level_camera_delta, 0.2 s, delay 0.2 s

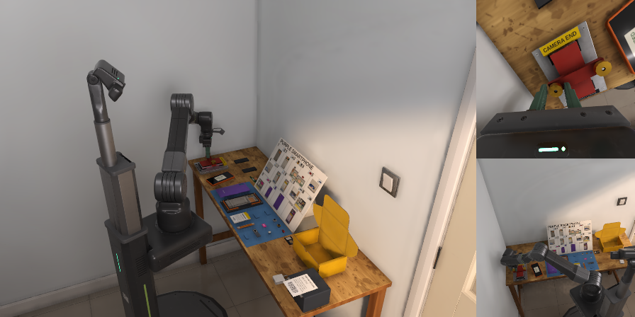R -188 1134 2076, 0 100 0, 0 0 -100, 34. Base. Camera 1195, -1 49 87, 100 1 0

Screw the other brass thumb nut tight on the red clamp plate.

R499499500500466499486
